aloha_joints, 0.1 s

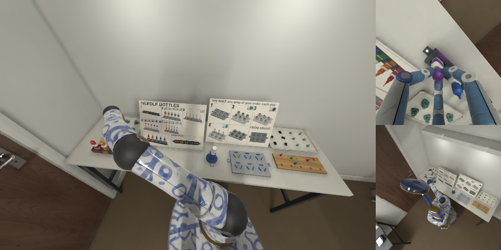R joints -60 56 -40 64 35 71 -63, 506 387 874, -2 0 -100, 8 100 0, 17, tips 0 -17 146, 14 8 147, -13 8 146. Torso joints 483. Base. Camera 18 135 1507, 67 -14 -73, -20 -98 0
[-1.052, 0.986, -0.694, 1.118, 0.613, 1.242, -1.098, 0.12, 0.000, -0.017, 0.146, 0.014, 0.008, 0.147, -0.013, 0.008, 0.146, 0.483, 0.000, 0.000, 0.000]

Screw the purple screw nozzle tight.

[-1.092, 1.017, -0.789, 1.122, 0.697, 1.267, -0.659, 0.01, 0.000, -0.012, 0.144, 0.005, 0.004, 0.143, -0.006, 0.002, 0.142, 0.483, 0.000, 0.000, 0.000]
